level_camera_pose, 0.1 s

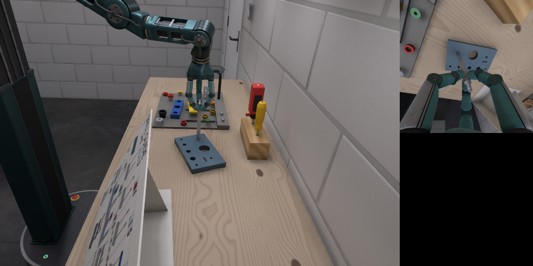R 14 390 851, 2 96 -26, 7 -26 -96, 8, tips 0 -13 152, 10 6 152, -10 6 152. Base. Camera 547, 2 51 86, 100 -4 0
R503597463502596474507474404008t500500500i500500500m500500500 B500500500

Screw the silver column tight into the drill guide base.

R504597463489596476458474413007t500519490i478486484m523486484
